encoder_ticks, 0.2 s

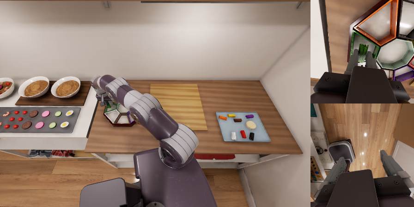R joints 39 27 11 98 0 44 -39, 379 -444 253, 0 0 -100, 0 -100 0, 94. L joints 125 75 11 39 0 54 -47, -258 647 68, 0 1 -100, 98 -21 0, 23. Torso joints 761. Base. Head 78 56. Camera -46 71 844, 12 55 -83, 98 -21 0
2488,2357,2175,3163,2048,2546,1608,94,3470,2907,2168,2495,2054,2666,1510,23,761,0,0,2048,2936,2685

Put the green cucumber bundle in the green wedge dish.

2488,2357,2175,3163,2048,2545,1608,94,3466,2939,2157,2473,2048,2671,1510,21,761,0,0,2048,2934,2685
